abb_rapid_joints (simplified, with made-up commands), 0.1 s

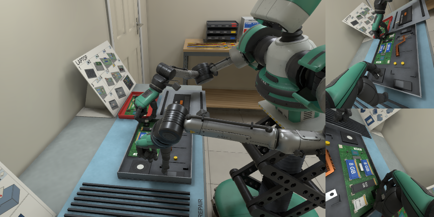R joints 62 28 -49 99 40 -76 23, 596 -54 837, 3 0 -100, 90 44 3, 7, tips 18 32 107, 18 61 108, 6 45 63, -10 43 56, -22 42 51. L joints 97 62 -85 87 113 -63 -45, 572 254 879, -2 0 -100, -44 90 1, 46, tips 15 -16 125, 24 -77 126, 6 -78 125, -10 -40 66, -22 -39 60. Torso joints 176. Base. Camera 606 769 1330, -9 -88 -47, -99 11 -2
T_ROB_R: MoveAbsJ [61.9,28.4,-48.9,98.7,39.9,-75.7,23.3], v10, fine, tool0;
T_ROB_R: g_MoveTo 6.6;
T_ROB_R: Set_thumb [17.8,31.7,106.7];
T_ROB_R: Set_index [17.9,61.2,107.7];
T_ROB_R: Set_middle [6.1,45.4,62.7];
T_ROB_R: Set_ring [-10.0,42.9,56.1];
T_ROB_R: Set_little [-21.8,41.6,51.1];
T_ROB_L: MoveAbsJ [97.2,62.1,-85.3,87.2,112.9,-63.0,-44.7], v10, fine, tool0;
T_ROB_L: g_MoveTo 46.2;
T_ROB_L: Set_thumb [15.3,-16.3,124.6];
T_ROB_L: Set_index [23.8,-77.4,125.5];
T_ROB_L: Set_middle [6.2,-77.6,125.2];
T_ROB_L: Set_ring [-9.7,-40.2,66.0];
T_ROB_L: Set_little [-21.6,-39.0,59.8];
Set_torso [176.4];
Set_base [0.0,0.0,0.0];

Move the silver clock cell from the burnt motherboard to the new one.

T_ROB_R: MoveAbsJ [61.5,28.4,-49.0,98.6,39.7,-75.2,23.2], v20, fine, tool0;
T_ROB_R: g_MoveTo 0.0;
T_ROB_R: Set_thumb [18.0,36.3,104.4];
T_ROB_R: Set_index [18.9,55.5,104.9];
T_ROB_R: Set_middle [6.1,45.2,63.3];
T_ROB_R: Set_ring [-10.2,43.3,56.5];
T_ROB_R: Set_little [-21.4,41.6,51.2];
T_ROB_L: g_MoveTo 46.4;
T_ROB_L: Set_thumb [15.5,-16.1,124.6];
T_ROB_L: Set_index [23.7,-77.5,125.5];
T_ROB_L: Set_middle [6.2,-77.7,124.8];
T_ROB_L: Set_ring [-9.2,-40.3,66.1];
T_ROB_L: Set_little [-20.7,-38.6,59.4];
Set_base [0.0,-0.1,0.0];
